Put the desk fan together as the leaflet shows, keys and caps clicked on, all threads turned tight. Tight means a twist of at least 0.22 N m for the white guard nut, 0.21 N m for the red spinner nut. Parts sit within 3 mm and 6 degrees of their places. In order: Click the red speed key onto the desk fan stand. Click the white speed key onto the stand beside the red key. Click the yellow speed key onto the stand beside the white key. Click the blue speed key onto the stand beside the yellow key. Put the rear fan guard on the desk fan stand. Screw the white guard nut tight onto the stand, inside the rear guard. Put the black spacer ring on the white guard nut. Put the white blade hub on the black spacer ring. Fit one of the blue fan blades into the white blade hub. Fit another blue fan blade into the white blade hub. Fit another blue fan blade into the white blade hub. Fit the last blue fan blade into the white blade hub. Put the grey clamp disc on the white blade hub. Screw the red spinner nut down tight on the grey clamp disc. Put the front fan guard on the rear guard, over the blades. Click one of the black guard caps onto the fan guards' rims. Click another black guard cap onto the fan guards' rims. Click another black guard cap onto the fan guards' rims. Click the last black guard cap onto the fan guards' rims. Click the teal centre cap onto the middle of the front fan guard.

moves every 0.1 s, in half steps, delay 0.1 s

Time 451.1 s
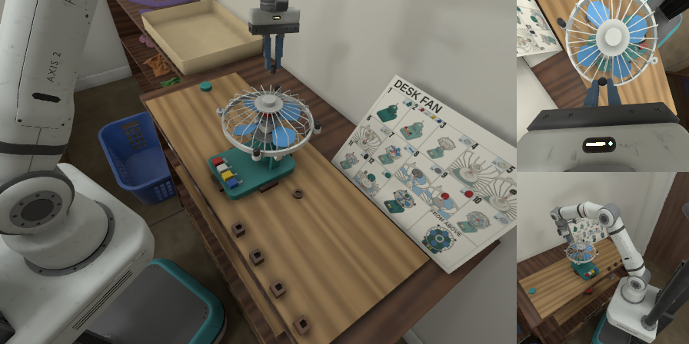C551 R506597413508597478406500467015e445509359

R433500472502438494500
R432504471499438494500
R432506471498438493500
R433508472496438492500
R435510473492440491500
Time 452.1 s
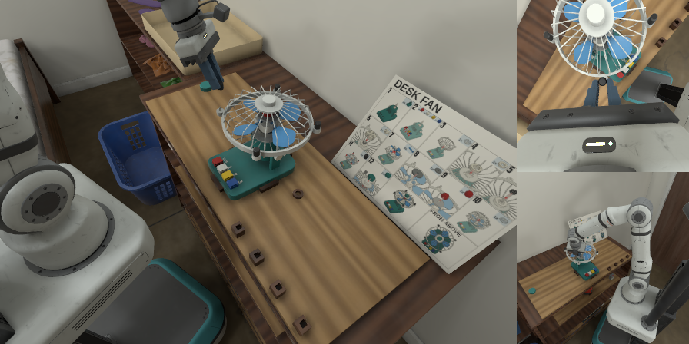C551 R476602400536593492476501403015e420494338

R496552499
R500550500
R500540500
R501522498
hold
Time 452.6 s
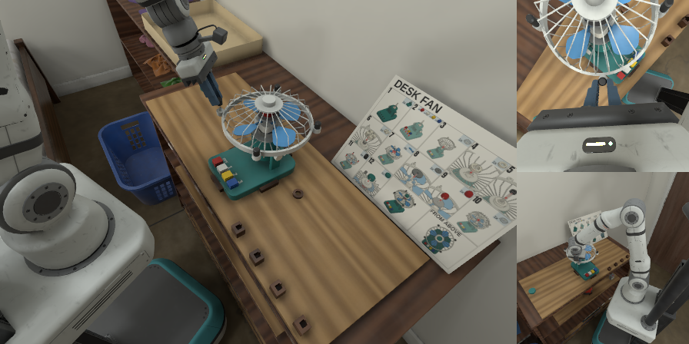C551 R475614400536593492478500402015e422496343

hold
hold
R500504500
R500508500
R500510500
R500512500
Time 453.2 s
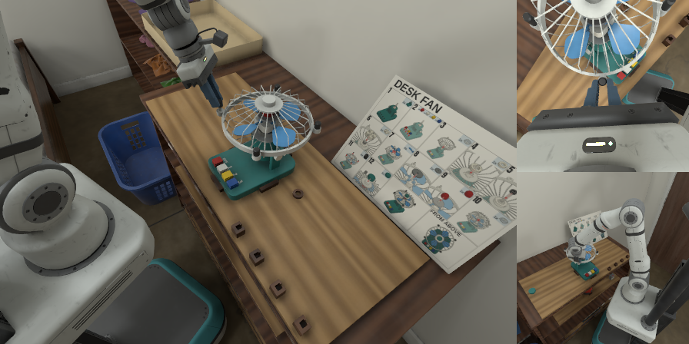C551 R475615400536593492478501402015e423497344

R500514500
R500516500
R500516500
R498516499
R498514499
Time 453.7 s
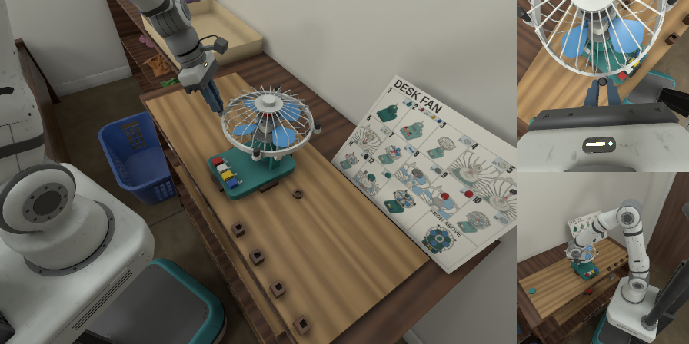C551 R475618400537593492478501402015e424498347

hold
R498508499499500504500
R500500500
R498498499
R498494499
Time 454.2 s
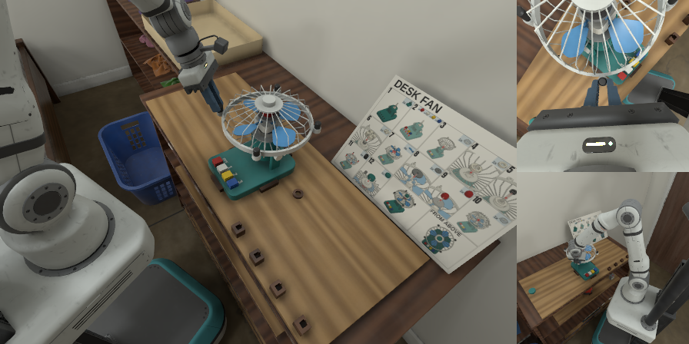C551 R475618400536593492478500402015e424498347

hold
hold
hold
R500498500
R500500500500500500511
hold
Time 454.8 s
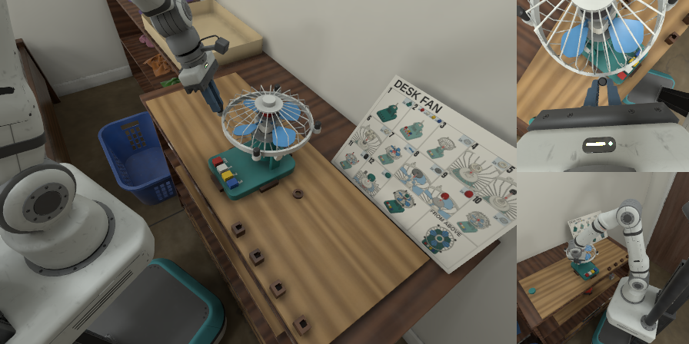C551 R475618400536593492478500402015e424498347

hold
hold
R498498499
R498480499
R499464502
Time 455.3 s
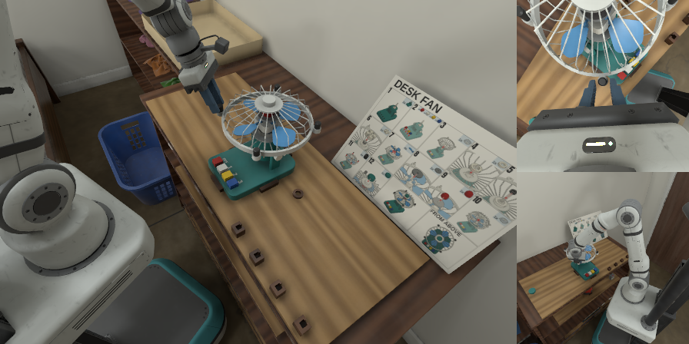C551 R475618400536593492478500402026e424498347

R490474513
R481494528500500503534
R468516549502500507500
R455528566503502510500
R449536577503502510500
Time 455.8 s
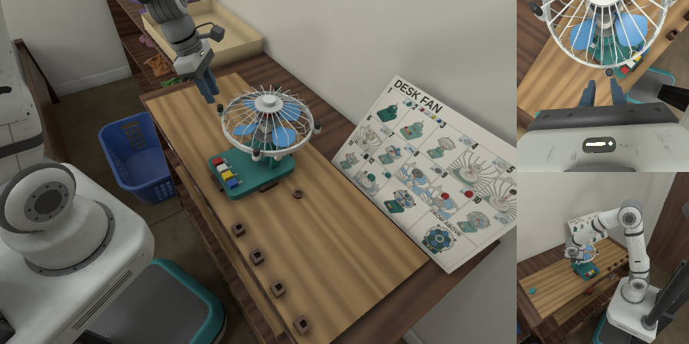C551 R471614406533594493478501402032e423498347

R449542584504502511500
R452546587503502512500
R455546589503502512500
R460546593503502512500
R467548593504502511500
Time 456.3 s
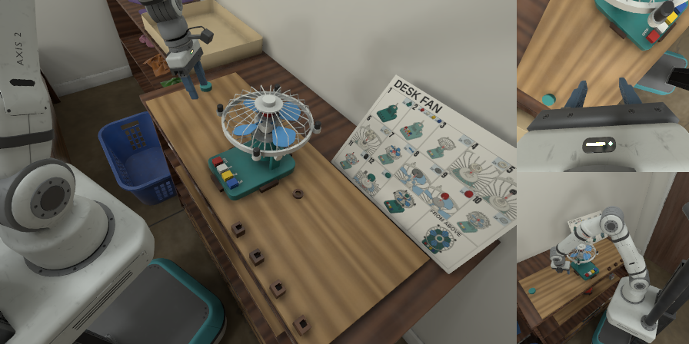C551 R458626429524597494476500403060e423507366

R476548595506502512500
R482548597505500514500
R489548597503500512500
R495548596504502511500
R499548597504502511500
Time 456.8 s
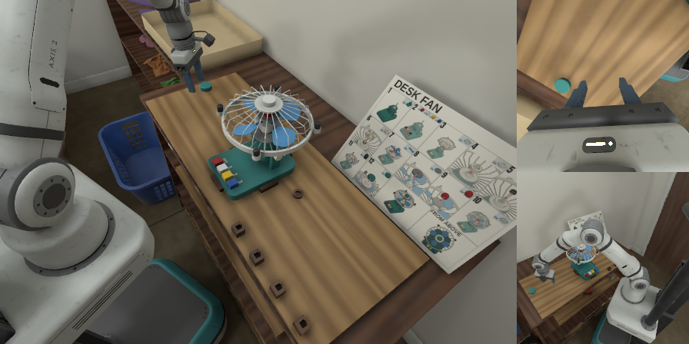C551 R451640458512599497474500403060e426528390

R503548595504502511500
R506546588504502511500
R509540577504502508500
R508532559504502505500
R505524539504500505500
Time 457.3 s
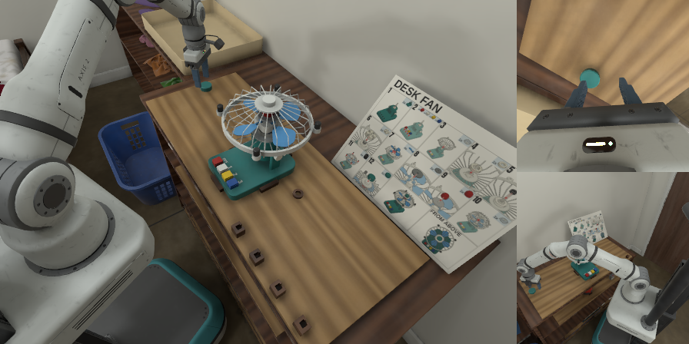C551 R452652480503600499472499404060e430547402

R504512521
hold
hold
hold
hold
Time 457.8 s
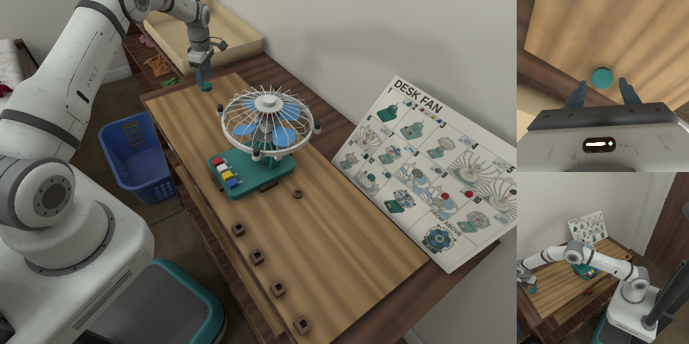C551 R452655485501600500472500404060e431554405

R502516501
R502534501
R500536500500502500500
R500524500
R498510499
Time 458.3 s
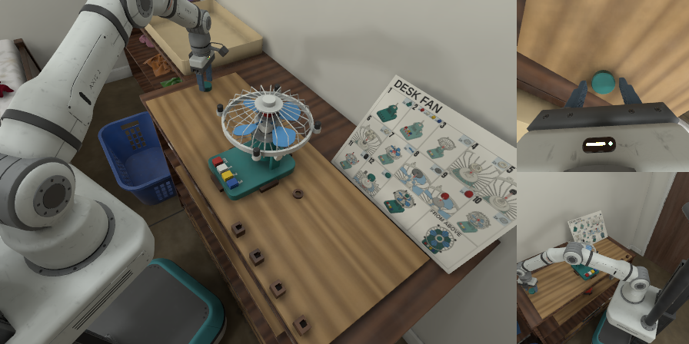C551 R453660485501600500472500404060e431557406

hold
R500500500
R500500500500500500460
R501500498500500500460
R501500498500500500460
R500498500500500500460
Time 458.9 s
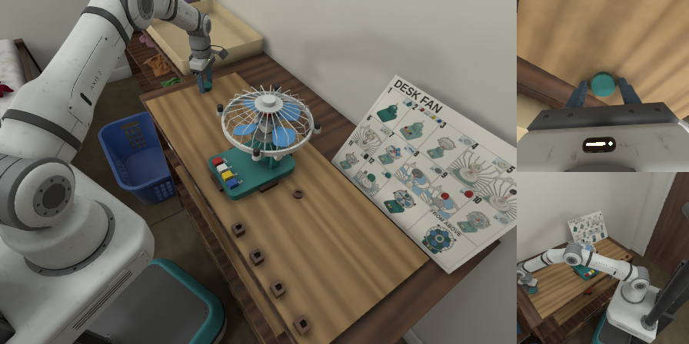C551 R452662485501600500471500404055e431558407

R500498500500500500460
R500500500500500500490
R500500500500500500490
R498500499500500500490
hold
hold
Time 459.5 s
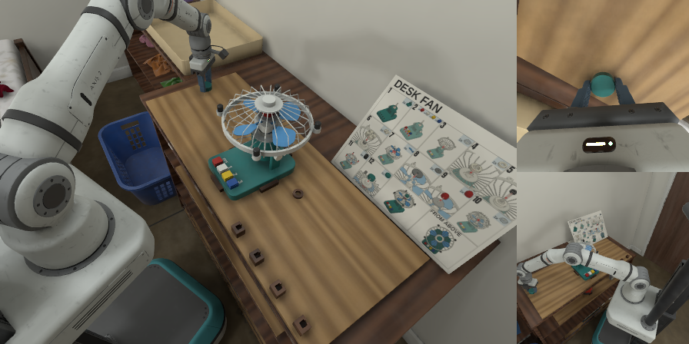C551 R452662485501600500471500404045e431558407

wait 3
R500470500
R501438498
R506414489
R512408481
R519406469
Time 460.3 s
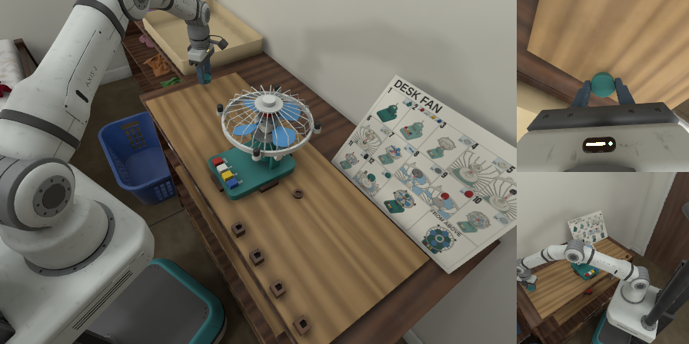C551 R453651484501600500471501404045e431551404

R524410458500498500500
R530416447
R535424441
R538432436497498500500
R542436431
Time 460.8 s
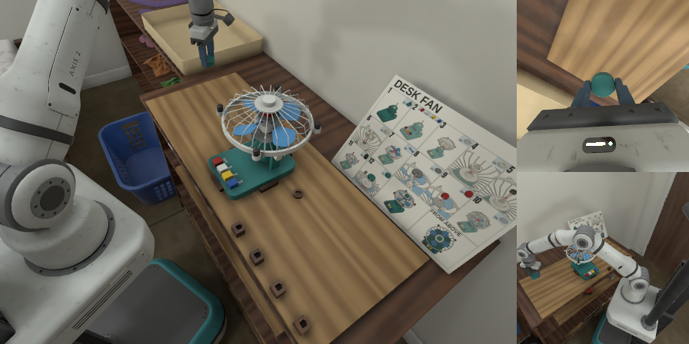C551 R461625470501600501472501404045e433528388

R543442427
R544448425500498500500
R546452422
R547456421
R547460421
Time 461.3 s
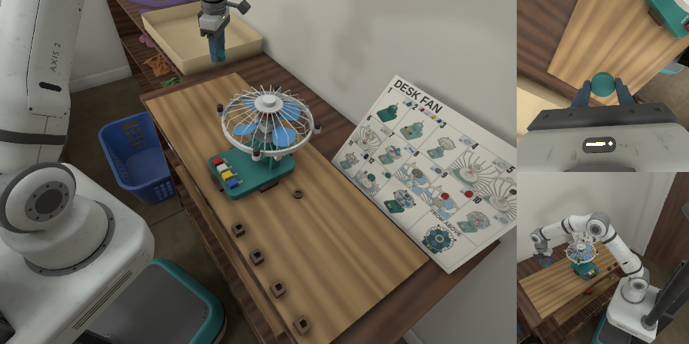C551 R472612452501600501474501403045e436516375

R549462419498498499500
R548466416
R548470416500498500500
R551472416
R551476416498498499500
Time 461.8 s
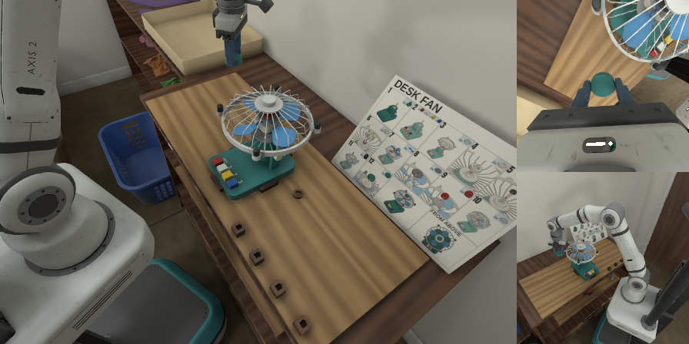C551 R487601427501600501476501403045e438505356

R552480414
R551484413497498500500
R550490415499498502500
R549496419500498500500
R541504429
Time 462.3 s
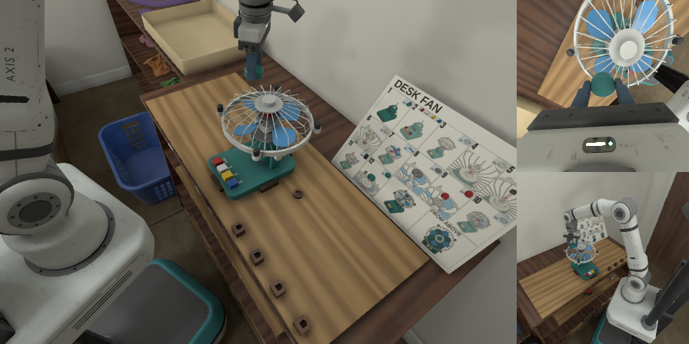C551 R501597404500600500477500403045e439501344

R533510443
R522518464
R512524481
R505516494
hold
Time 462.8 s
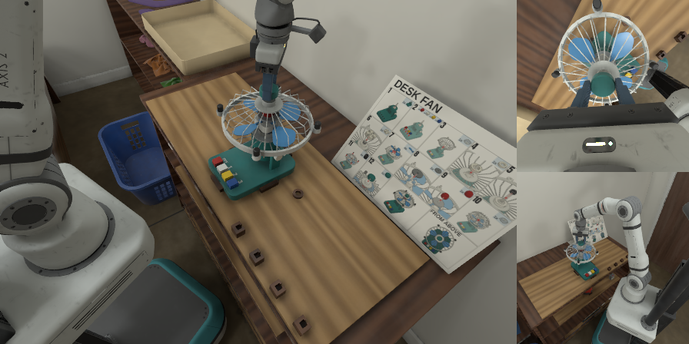C551 R507601393501600500478500403045e442501341

hold
R500500500
hold
R500502500
R500504500
R500508500
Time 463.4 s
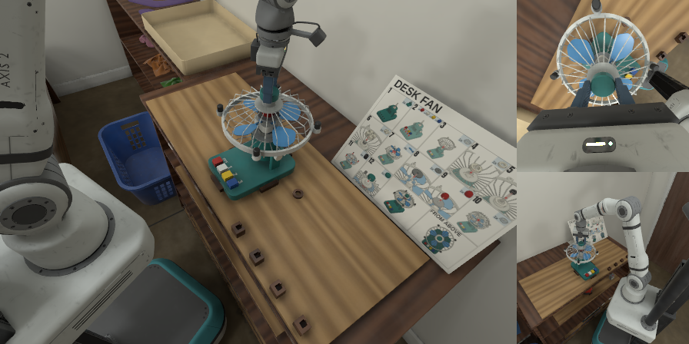C551 R507602392501600500478500403045e442501342

R500512500
R500514500
R500518500
R500520500
R500520500
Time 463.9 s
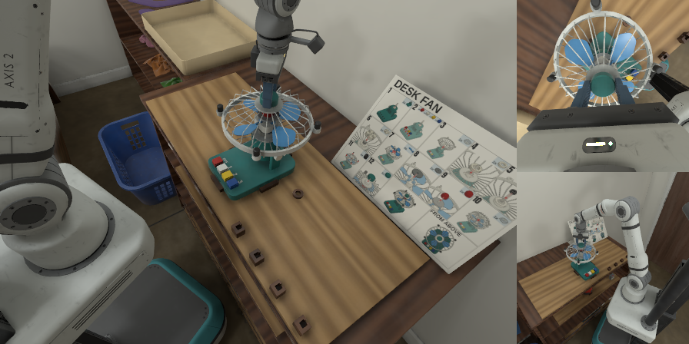C551 R507606392501600500478500403045e443502343

R500518500
hold
R500512500
R500504500
R500498500
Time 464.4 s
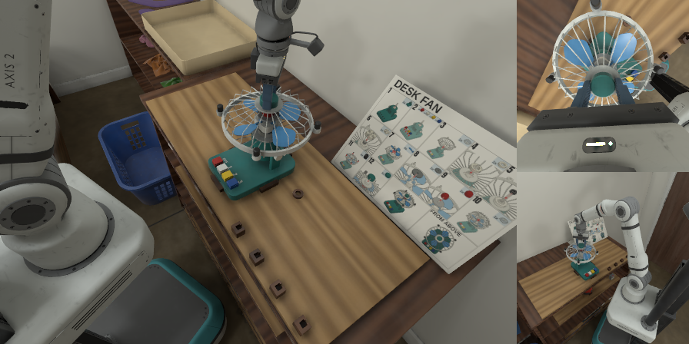C551 R507607392501600500478500403045e444502343

R500496500
R500494500
hold
hold
R500496500
R500500500500500500513
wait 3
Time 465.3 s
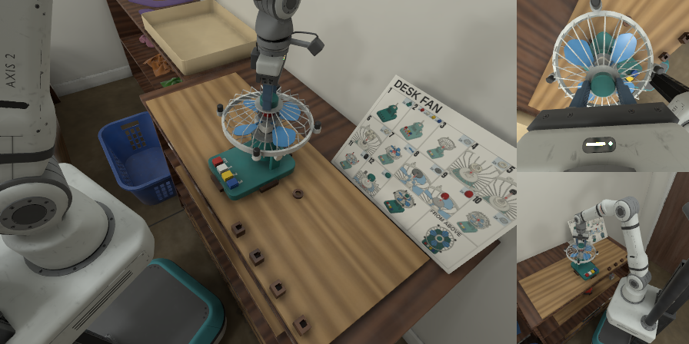C551 R508606392501600500478500403053e444502343

R498496499
R498480499
R498464499
R489458492
R480458483
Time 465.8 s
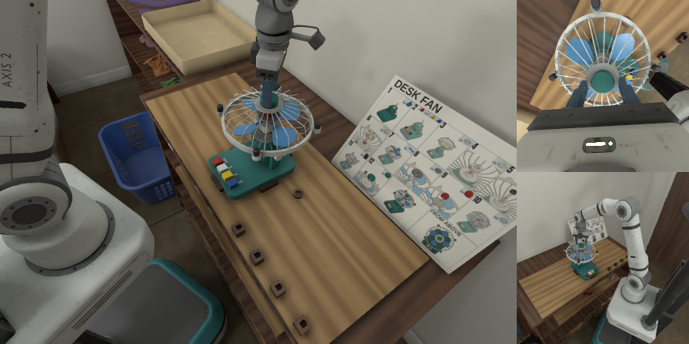C551 R507602392501600500478500403058e442501342

R468452473
R460446467
R457448467
R462456471
R471472478
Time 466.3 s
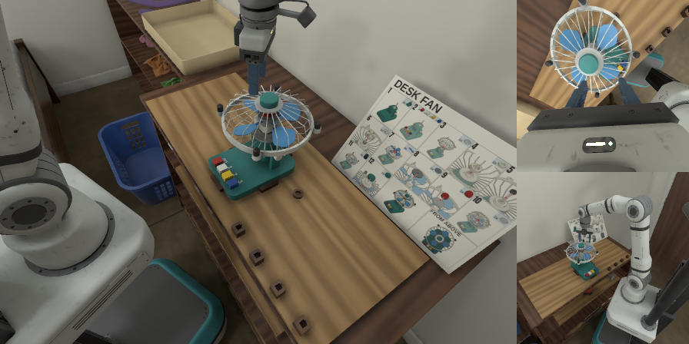C551 R499589385501600500478500403058e430495332

R479482484
R489492492
hold
R500500500
hold
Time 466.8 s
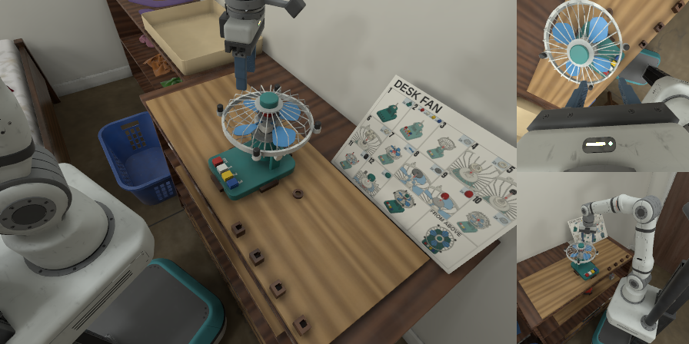C551 R494585382501600500478500403058e425493328

hold
hold
hold
hold
hold
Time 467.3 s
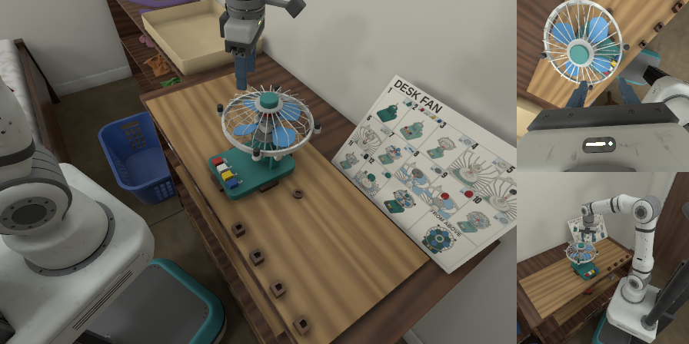C551 R494585382501600499478500403058e425493328

hold
hold
hold
hold
hold
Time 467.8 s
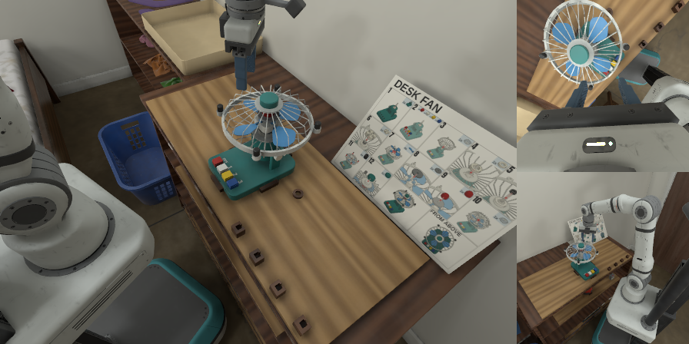C551 R494585382501600499478500403058e425493328

done
